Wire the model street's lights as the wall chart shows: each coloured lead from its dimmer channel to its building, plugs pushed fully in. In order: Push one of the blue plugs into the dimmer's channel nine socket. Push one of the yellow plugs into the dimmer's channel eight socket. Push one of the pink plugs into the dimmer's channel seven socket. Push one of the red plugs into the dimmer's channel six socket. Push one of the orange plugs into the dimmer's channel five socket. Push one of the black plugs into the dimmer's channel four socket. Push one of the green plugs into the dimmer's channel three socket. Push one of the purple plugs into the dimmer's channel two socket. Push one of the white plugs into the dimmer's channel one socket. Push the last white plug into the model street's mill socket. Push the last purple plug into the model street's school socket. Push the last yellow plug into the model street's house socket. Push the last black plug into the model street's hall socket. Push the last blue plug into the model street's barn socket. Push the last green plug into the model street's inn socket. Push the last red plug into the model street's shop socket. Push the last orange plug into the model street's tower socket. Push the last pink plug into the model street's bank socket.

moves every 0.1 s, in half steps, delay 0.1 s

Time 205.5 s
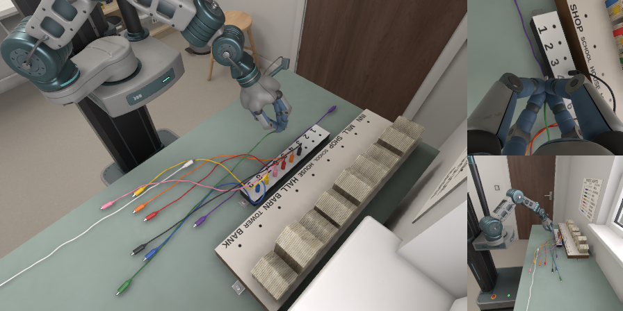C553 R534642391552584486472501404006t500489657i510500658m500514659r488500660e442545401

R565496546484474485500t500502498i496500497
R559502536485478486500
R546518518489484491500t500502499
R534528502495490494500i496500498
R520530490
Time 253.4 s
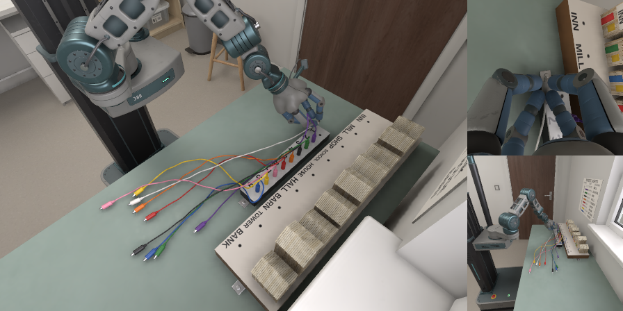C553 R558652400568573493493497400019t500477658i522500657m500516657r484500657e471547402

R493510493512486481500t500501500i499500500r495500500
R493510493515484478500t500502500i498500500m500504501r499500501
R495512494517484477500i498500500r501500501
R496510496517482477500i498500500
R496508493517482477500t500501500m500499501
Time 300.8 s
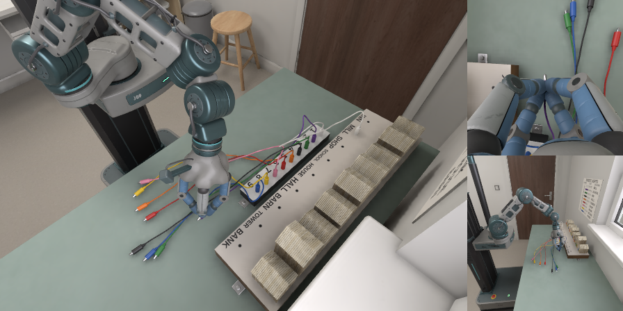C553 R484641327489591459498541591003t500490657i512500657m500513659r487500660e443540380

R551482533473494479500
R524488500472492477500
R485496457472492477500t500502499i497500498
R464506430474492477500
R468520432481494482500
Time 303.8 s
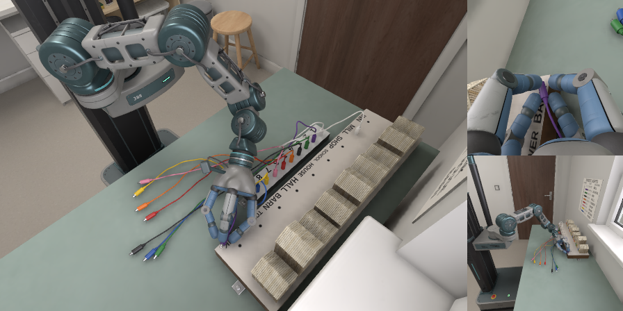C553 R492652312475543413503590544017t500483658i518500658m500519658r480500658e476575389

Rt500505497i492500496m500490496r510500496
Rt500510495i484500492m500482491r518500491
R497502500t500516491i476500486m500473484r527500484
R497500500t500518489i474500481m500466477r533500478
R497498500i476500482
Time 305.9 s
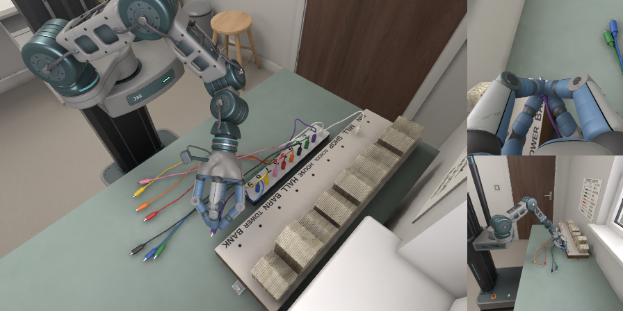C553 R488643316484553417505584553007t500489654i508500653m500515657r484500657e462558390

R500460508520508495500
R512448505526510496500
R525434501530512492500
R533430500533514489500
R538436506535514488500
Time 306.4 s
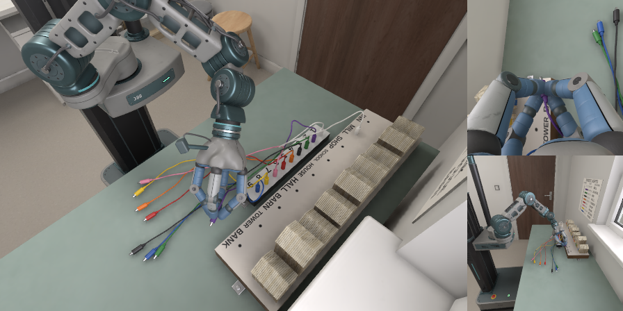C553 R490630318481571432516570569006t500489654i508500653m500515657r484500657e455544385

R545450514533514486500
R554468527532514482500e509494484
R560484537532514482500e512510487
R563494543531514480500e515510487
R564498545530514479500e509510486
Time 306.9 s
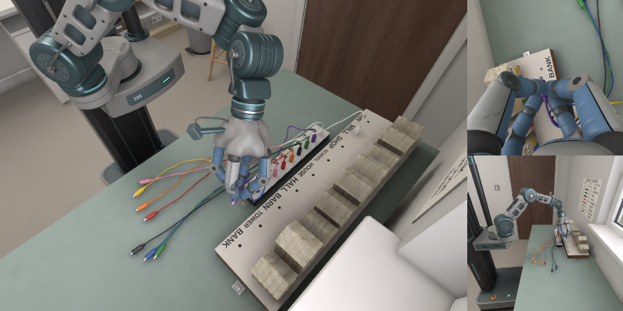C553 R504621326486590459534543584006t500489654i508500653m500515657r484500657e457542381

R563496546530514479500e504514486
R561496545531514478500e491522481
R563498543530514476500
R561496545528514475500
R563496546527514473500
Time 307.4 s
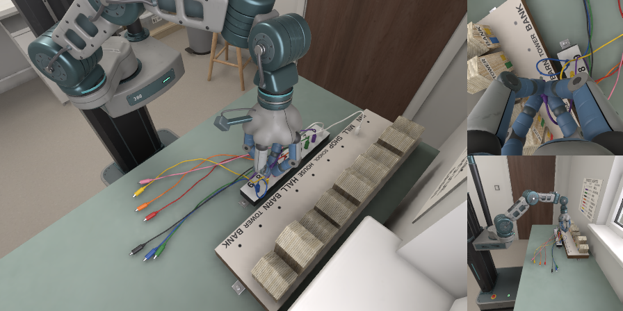C553 R522620339502599485550512586006t500489654i508500653m500515657r484500657e456548377

R561498545527514473500
R560498543528514472500
R560500546527512470500
R561500550526512469500
R562500552526514469500
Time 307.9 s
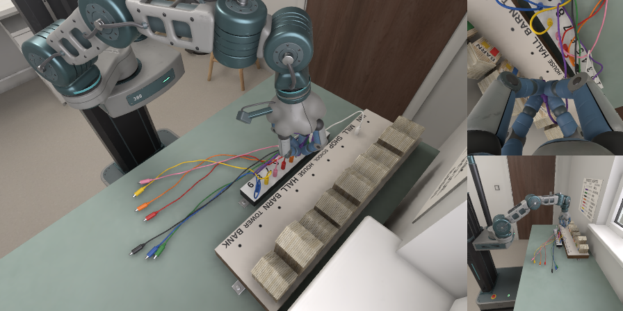C553 R539619351525597506559480578006t500489654i508500653m500515657r484500657e456551370

R564502550526514469500
R565510546524514470500
R569538535517510477500
R567568524509506486500e540550499
R547582514505502493500e536558498
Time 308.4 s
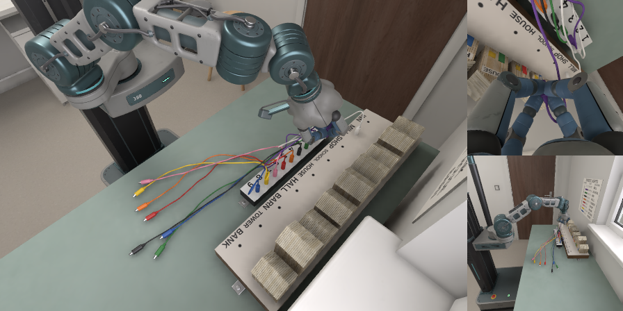C553 R557624363547586518559454566006t500489654i508500653m500515657r484500657e461557370

R524576506
R508560500
R503548500
R500536500
R500526500
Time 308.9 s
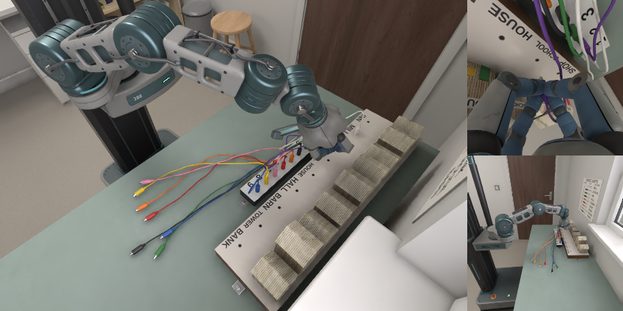C553 R562640364549585519559452565006t500489654i508500653m500515657r484500657e465565369

R500518500
R499512501
R499506501
hold
hold
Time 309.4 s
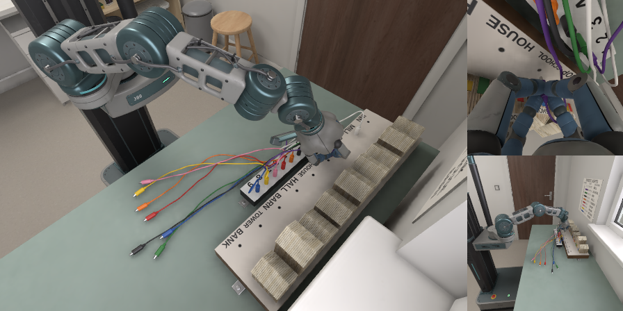C553 R562644364549585519559452565006t500489654i508500653m500515657r484500657e465567369

hold
R500508500499500499500
R500518500
R500520500
R500516500
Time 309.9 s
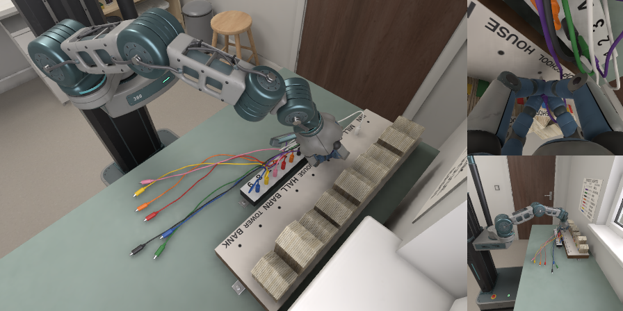C553 R562646364550585519558452565006t500489654i508500653m500515657r484500657e465568370

R500512500
R500514500
R501518501
R501520501
R501524501
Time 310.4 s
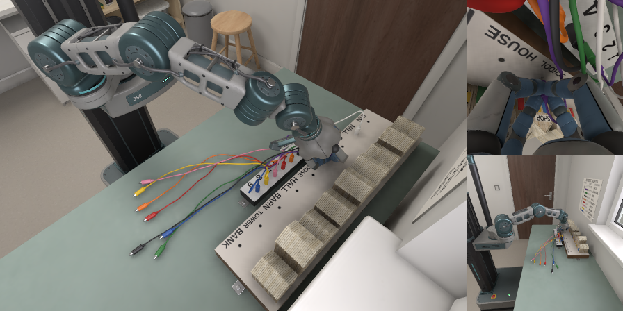C553 R562648364550585518558451565006t500490654i508500653m500515657r484500657e466569369

R500528503
hold
hold
R501514501
R501508501
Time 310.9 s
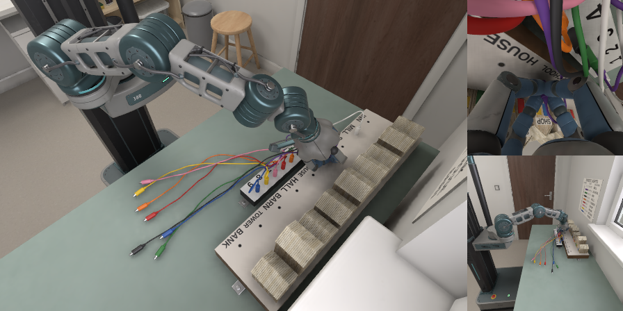C553 R562650364551584518558451565006t500490654i508500653m500515657r484500657e466569369

R501504501
R501500501
R501498501
hold
hold
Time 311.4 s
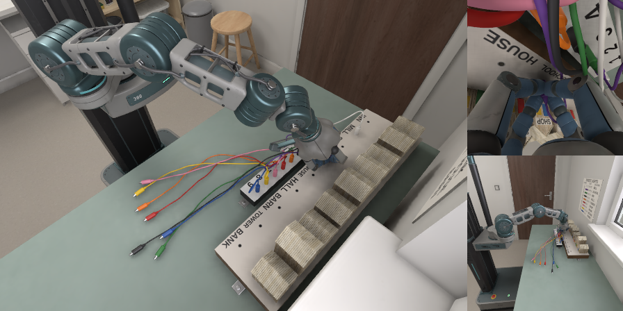C553 R562649364549585519558452565006t500490654i508500653m500515657r484500657e466569369

hold
Rt500516490i477500484r531500479
Rt500509494i485500490m500477485r523500486
Rt500497500i502500499m500494495r506500495
Rt500488503i514500504m500507500r494500500
Rt500487504i516500505m500509501r493500501
Rt500489503i516500505m500509502r493500502
Rt500495501i512500503m500508502r496500501
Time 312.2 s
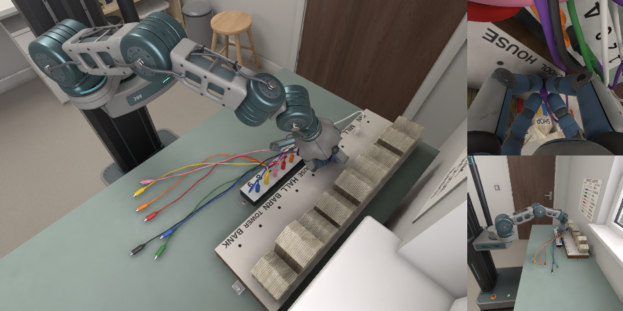C553 R562649364550585519558452565021t500479657i519500656m500520656r478500657e466569369

Rt500496501i509500502m500507501r499500500
hold
Rt500496502m500505501
Rt500495502i502500500
R500500500i501500500
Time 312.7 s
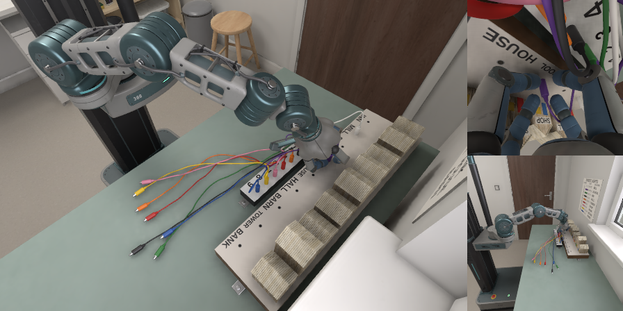C553 R562649364550585519558452565026t500479656i528500658m500524657r476500657e466569369

Rt500494502i499500500m500504502
R500498500i499500500
R500494500t500494503i498500500
R500488500
R500480500i498500500m500502501
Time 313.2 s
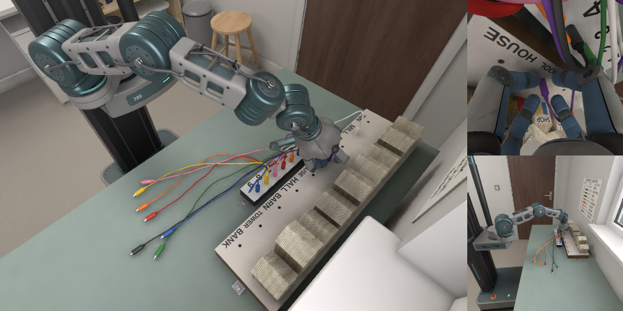C553 R562648364550585519558452565032t500475658i526500658m500525658r476500657e465568369

R493470501t500500499
R484462501t500503498m500501500
R473452500t500504498e467476502
R467446500i499500499m500499499e463466504
R473434503498496504500t500506498i491500496m500490496r508500497e479462503
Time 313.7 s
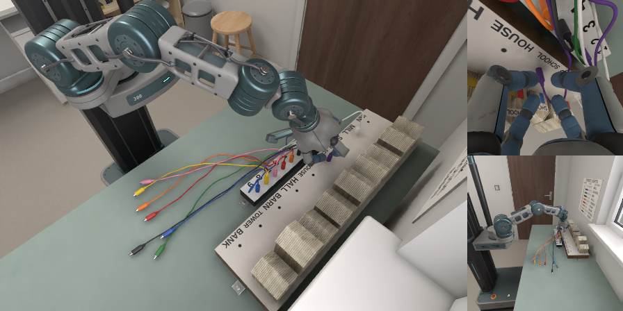C553 R558638364550585518558452565032t500476657i524500658m500526658r476500657e459561370

R482426510498490510500t500503500i497500500m500495500r503500500
R481414517496488517500t500506498i490500496m500489496r510500496
R469410525495486518500t500499501i502500501m500502501r498500501
R444434537495484518500t500505498i492500497m500492497r508500497
R418470544495482518500t500498501i504500502m500504502r496500502
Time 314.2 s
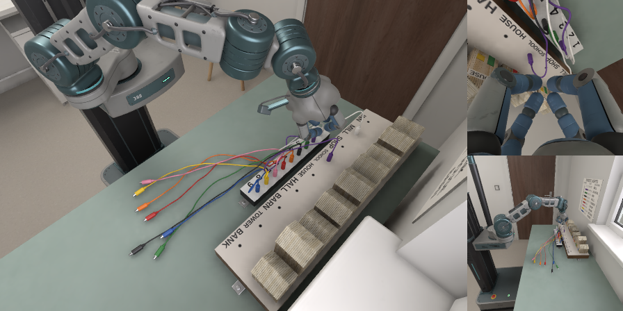C553 R550617368539590519556460572019t500480656i517500655m500518656r483500655e456549373

R405490547495482518500t500498501i504500502r496500502e446472527
R402498550493484517500
R402502550493486517500
R401502551492484518500
R401502551492484518500
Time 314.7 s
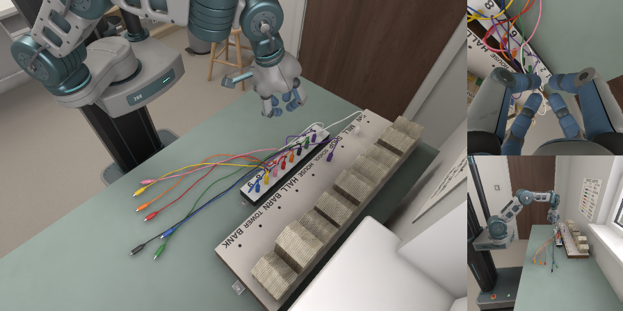C553 R524615381523596518550473582022t500479657i520500657m500520657r480500657e439540383

R401502551492484518500
R401502551493484517500
R401504548493486517500e441476545
R400506538491486516500
R399508526489484518500
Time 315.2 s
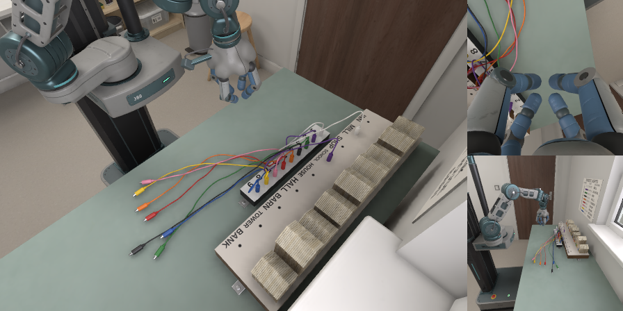C553 R497616394507599513541486590023t500479657i521500657m500521657r479500657e422532395

R406518490489482518500e458468516
R415528456489484515500e470472497
R422534433489484515500e476486494
R423534429489486515500
R423532429486486515500
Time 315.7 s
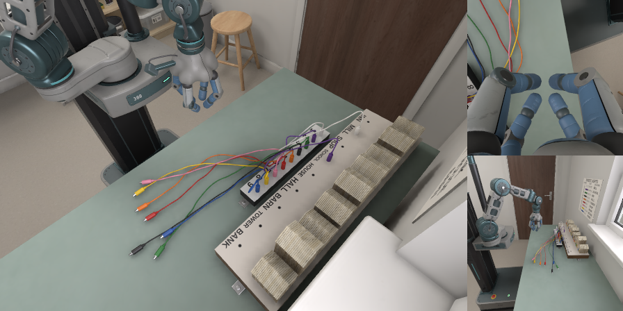C553 R472622386492600503528500596023t500479657i521500657m500521657r479500657e413527397

R423532426486486515500
R423534426488484513500
R423536426487484512500
R426538429485486513500
R430542434484486512500e502510496
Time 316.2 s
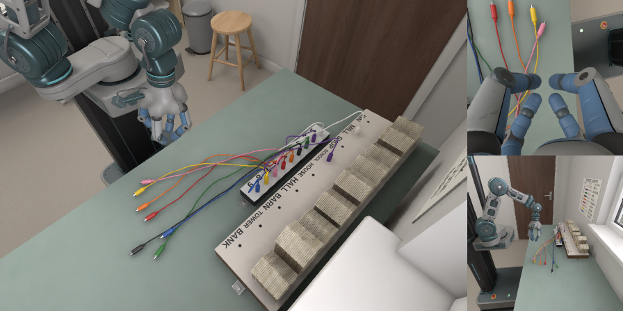C553 R451631367481598490514512598023t500479657i521500657m500521657r479500657e410526395

R448548450487486509500
R468552470488490508500
R485548484491492505500
R492538491494494505500
R493526495494496503500
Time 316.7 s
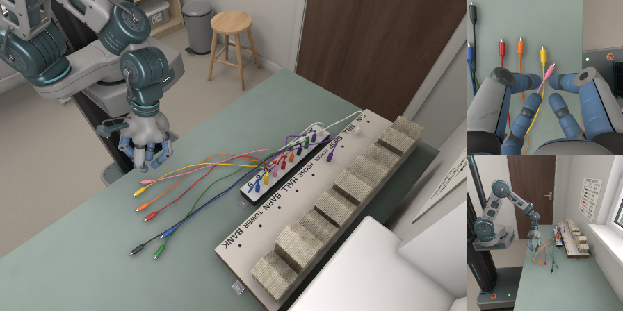C553 R441643357475595479503522597023t500479657i521500657m500521657r479500657e415530393

R496518496
R499510499
hold
hold
hold
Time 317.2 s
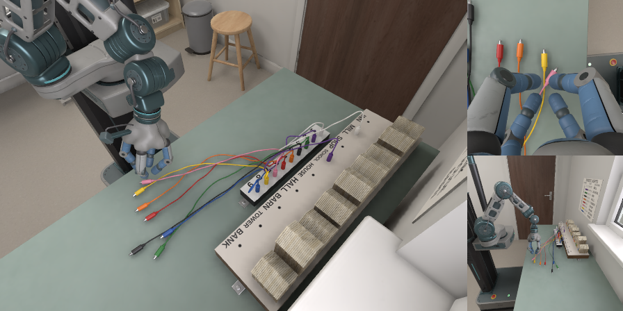C553 R440647356475594477502524597023t500479657i521500657m500521657r479500657e416531393

R489508491
R477518477500498500500
R465526467
R460532461
R464532465e495518480
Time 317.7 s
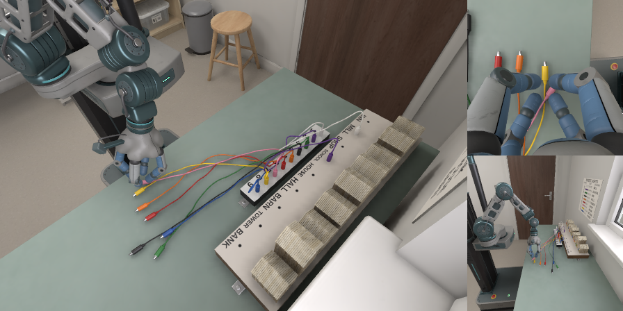C553 R434652350475594477501524597023t500479657i521500657m500521657r479500657e416533388

R473526476
R484522488
R493520493
R497516497
R500512500
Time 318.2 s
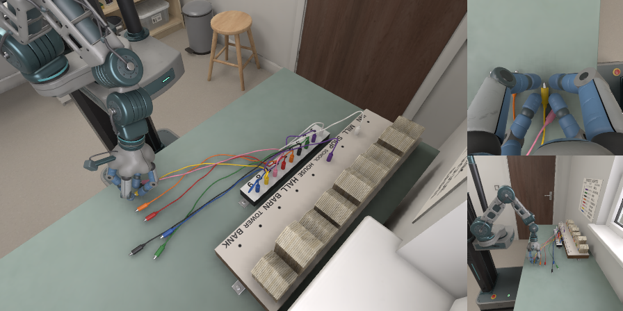C553 R430658346475594477501524597023t500479657i521500657m500521657r479500657e417537385

R503506503
R507502507
R508500509
R508500506
hold
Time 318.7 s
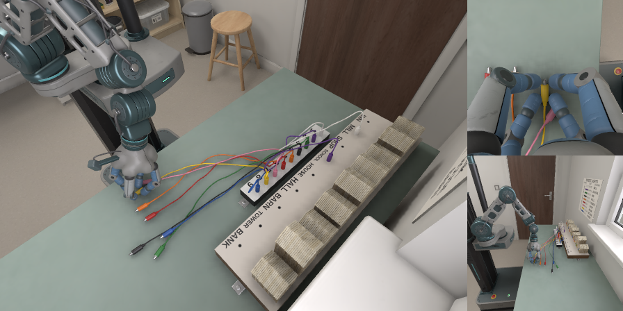C553 R431659347475594477501524597023t500479657i521500657m500521657r479500657e418537386

hold
Rt500504500i496500500m500496500r504500500
R500502500
Rt500505500i496500500m500495500r505500500
Rt500505500i496500500m500495500r505500500
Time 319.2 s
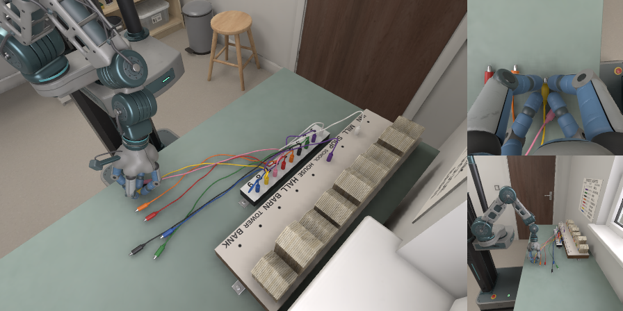C553 R431659347475594477501524597015t500483657i517500657m500517657r483500657e418537386

Rt500505500i496500500m500495500r505500500
Rt500505500i496500500m500494500r506500500
Rt500505500i496500500m500493499r506500499
Rt500505500i495500500m500492499r508500499
Rt500505500i495500500m500491498r509500498
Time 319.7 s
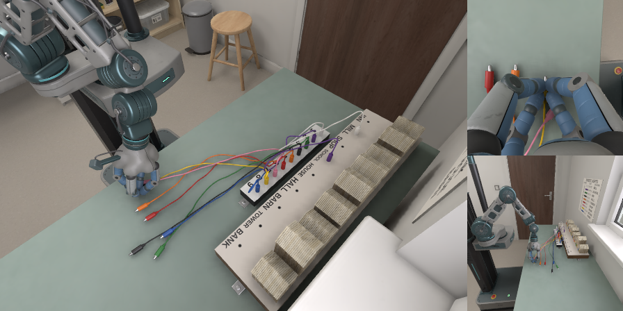C553 R431659348475594477501524597006t500490658i512500658m500515660r485500659e418537386

Ri494500500m500491498r509500498
Rt500504498i496500498m500492496r508500496
Rt500507496i492500495m500488494r512500494
Ri492500495
Rt500506497i492500496m500488495
Ri493500497r512500495
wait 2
Rt500505497
Ri494500496
R497498500
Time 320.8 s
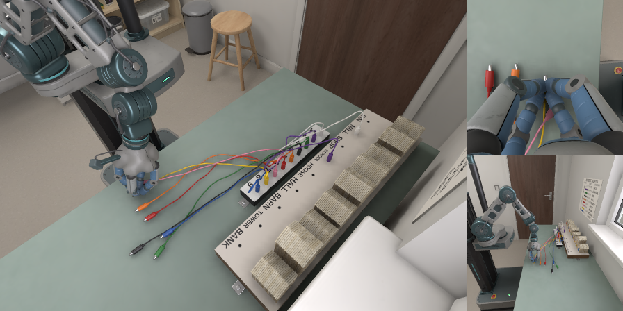C553 R432659348475594477501524597004t500491658i511500658m500514660r486500660e418537386

R496492498t500504498
R499484499i494500497
R500478500
R500472500i495500497
R500470500
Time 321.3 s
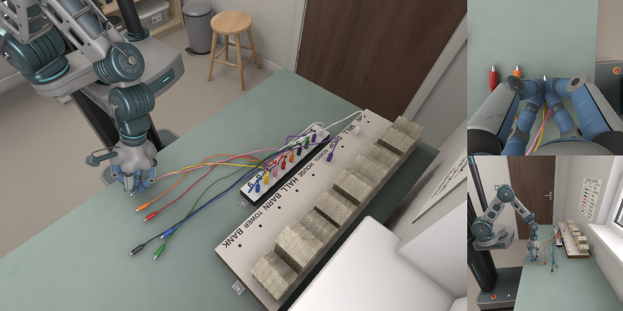C553 R431654348475594477501524597002t500491658i512500658m500512660r487500660e415534387

R500482500
hold
R500500500t500503498
hold
R500496500
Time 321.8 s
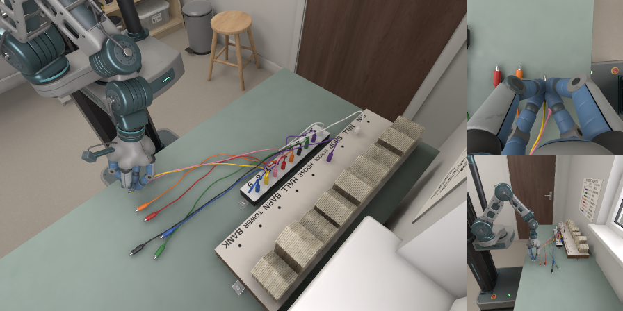C553 R431652348475594477501524597003t500491658i512500658m500512660r487500660e414533388

R500482500497498500500i496500498
R506466500495498497500t500503498
R529462496489496494500
R556468490486496491500e502494517
R583478485485496489500e523510511
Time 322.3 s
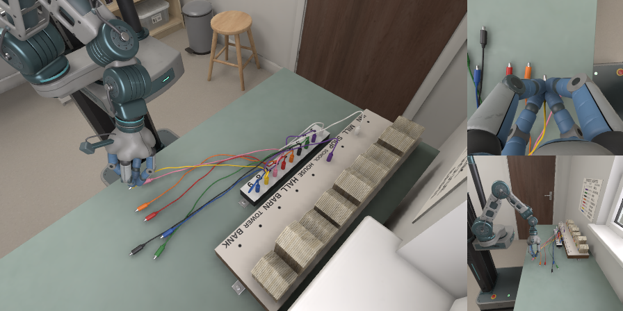C553 R437644346480593470499531595003t500491658i512500658m500512660r487500660e412530392

R597484483482496489500
R604490482482494489500
R606492480484494488500
R604490482482494486500
R603490480482496486500
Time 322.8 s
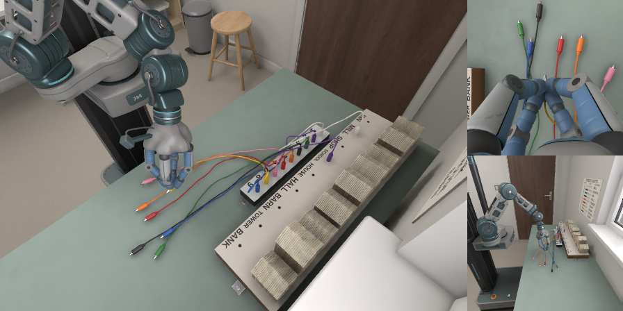C553 R465641341492589455499545589003t500491657i512500658m500513660r487500660e425534392

R604490482482494486500e555528502
R602490479482494486500t500502499i497500498e551532503
R588492467481494485500
R568494450480494483500
R520500429480494483500t500502498i497500498
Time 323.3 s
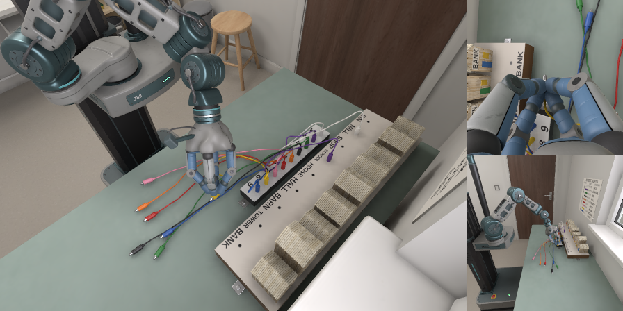C553 R490638332505580441502559581003t500490658i512500657m500513660r487500660e438541391

R474506416483494483500
R465518424487494488500
R482528444492496494500
R501532465496498496500i497500498e502528482
R508530479
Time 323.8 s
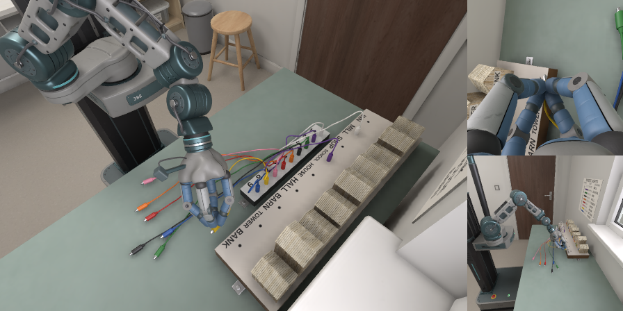C553 R487643315514573433505567574003t500490657i512500657m500512660r487500660e437546384

R509526486
R512526489
R509520492499500501500
R506512495497502503500
R504508496497504503500
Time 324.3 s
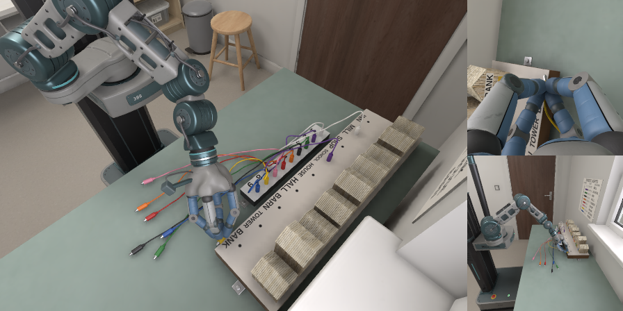C553 R490649312513573433505568574003t500490657i512500657m500512660r487500660e441551382

R503506497497502503500
R503506497497502503500t500498500i501500500m500494496r507500496
R503506497497502503500t500491501i508500501m500501497r499500497
R503508497496504504500t500487501i512500501m500506498r494500498
R503508497493506504500i509500500m500507498r494500498
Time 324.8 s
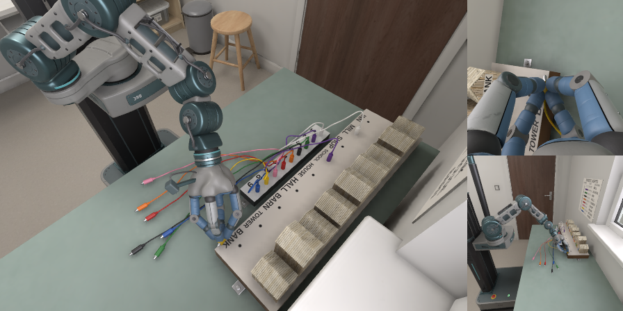C553 R490650312510571430505570571013t500482658i519500657m500513657r486500658e444553382

R504508499488510508500t500496500i504500500m500507500r493500499
R506510500484514512500m500506500r493500500
R507510502481516515500t500501500i499500500m500502500
R505510503481518517500t500502500i498500500m500499500r496500501
R504512502479520519500r498500501
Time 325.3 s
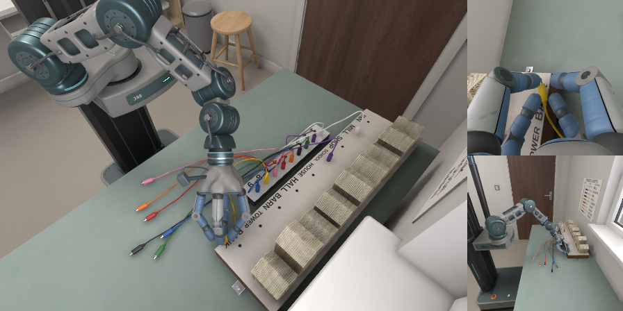C553 R491651311494560420506580560023t500478658i522500657m500520657r478500657e457563385

R507510502478520517500i498500500
R508506503478518514500r502500501
R505506503481516514500t500501500r502500501
R501506501488510511500
Rt500504500i496500500m500496500r504500500
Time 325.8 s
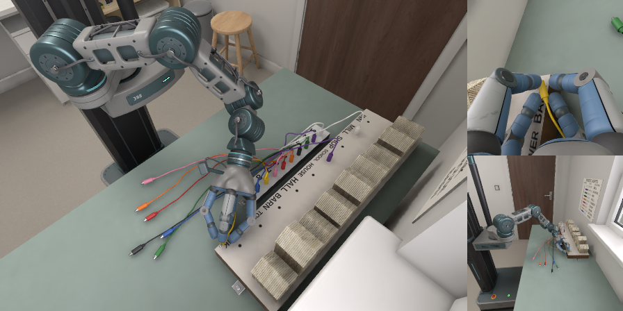C553 R493652312475543413503590544020t500480658i520500657m500519657r480500657e473577389

Rt500504500r504500500
Rt500501500i499500500m500499500r501500500
Rt500505498i493500497m500491496r509500496
Rt500510495i486500493m500483492r517500492e493504501
R497502500t500516491i477500486m500473484r527500485
